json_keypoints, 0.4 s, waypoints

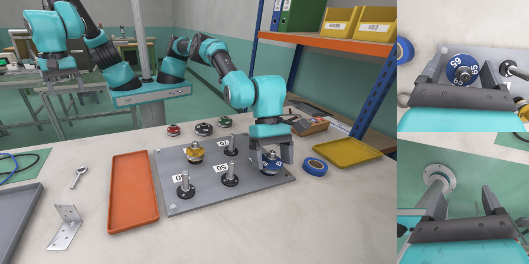R 430 -384 166, 4 1 -100, 18 -98 0, 72. L 946 74 48, 48 -13 -87, -26 -97 1, 78. Camera 1194 -289 380, -75 41 -52, 48 88 0
{"right": {"points": [424.5, -385.0, 285.8, 421.5, -339.1, 165.8, 438.0, -429.5, 166.0]}, "left": {"points": [889.0, 90.0, 152.0, 933.4, 26.5, 48.0, 959.1, 121.3, 47.5]}}

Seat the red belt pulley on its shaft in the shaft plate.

{"right": {"points": [468.0, -305.6, 282.0, 460.0, -257.2, 163.2, 506.2, -336.7, 163.3]}, "left": {"points": [879.0, 103.2, 208.9, 919.4, 41.9, 102.0, 944.4, 136.9, 102.1]}}
